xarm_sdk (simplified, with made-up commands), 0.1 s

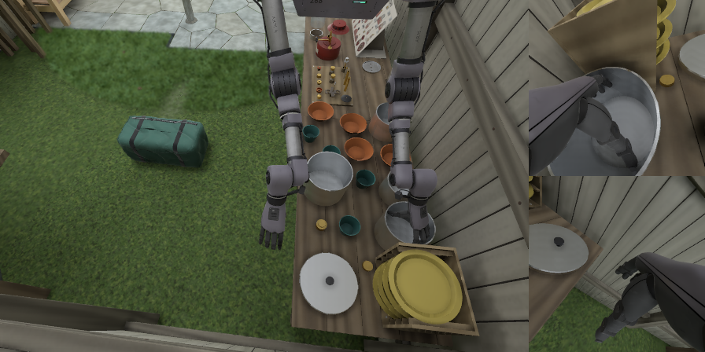R 607 -117 980, 1 0 -100, 100 0 1, 96, tips 15 -12 123, 26 105 124, 5 106 125, -16 106 122, -40 102 103. L 519 345 907, -1 -24 -97, -86 -50 13, 96, tips 13 15 120, 29 -129 107, 5 -130 108, -19 -131 104, -44 -120 87. Base. Camera 907 -118 1867, -50 -7 -86, -11 99 -2
right.set_servo_cartesian([606.7, -117.0, 980.3, 179.7, 0.3, 89.7])
right.set_gripper_position(850)
right.move_thumb(15.0, -12.1, 123.1)
right.move_index(25.9, 105.4, 124.4)
right.move_middle(5.0, 106.3, 125.3)
right.move_ring(-16.1, 106.2, 121.7)
right.move_little(-39.7, 102.0, 103.2)
left.set_servo_cartesian([518.7, 344.6, 907.4, 172.3, -11.7, -58.1])
left.set_gripper_position(850)
left.move_thumb(13.4, 15.4, 119.8)
left.move_index(28.6, -128.8, 106.8)
left.move_middle(5.0, -129.7, 107.9)
left.move_ring(-18.7, -130.8, 103.5)
left.move_little(-43.9, -120.3, 87.4)
base.move(0.0, 0.0, 0.0)

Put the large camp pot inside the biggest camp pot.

right.set_servo_cartesian([606.1, -117.2, 980.2, 179.7, 0.3, 89.7])
right.move_thumb(15.0, -12.0, 123.1)
left.set_servo_cartesian([516.4, 343.7, 924.4, 172.7, -11.8, -58.2])
left.move_thumb(23.4, 57.4, 80.8)
left.move_index(30.6, -141.6, 96.4)
left.move_middle(5.0, -147.2, 94.2)
left.move_ring(-18.5, -131.6, 103.4)
left.move_little(-46.9, -133.2, 65.9)
base.move(-0.2, 0.0, 0.0)
